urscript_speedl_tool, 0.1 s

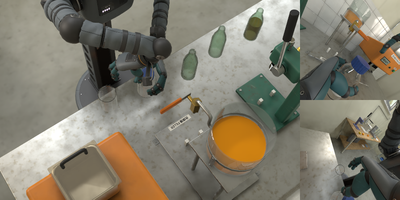R -63 1181 642, 0 100 0, -98 0 22, 64, tips 15 7 124, 24 86 125, 6 86 125, -10 40 66, -21 39 59. L -7 1316 682, -65 20 -73, -75 0 66, 49, tips 16 -10 124, 20 -73 125, 3 -75 125, -12 -79 121, -27 -81 109. Camera 2271, 1 90 43, 100 -1 0

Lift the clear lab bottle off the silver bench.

speedl(in_tool([-0.060, -0.047, 0.011, -0.01, 0.01, 0.66]), a=5) # right
rq_move(85) # right
set_thumb([0.000, 0.000, 0.000]) # right
set_index([0.000, 0.000, 0.000]) # right
set_middle([0.000, 0.000, 0.000]) # right
set_ring([0.000, 0.000, 0.000]) # right
set_little([0.000, 0.000, 0.000]) # right
speedl(in_tool([0.007, -0.019, -0.008, -0.17, -0.03, 0.05]), a=5) # left
rq_move(163) # left
set_thumb([0.000, 0.000, 0.000]) # left
set_index([0.000, 0.000, 0.000]) # left
set_middle([0.000, 0.000, 0.000]) # left
set_ring([0.000, 0.000, 0.000]) # left
set_little([0.000, 0.000, 0.000]) # left
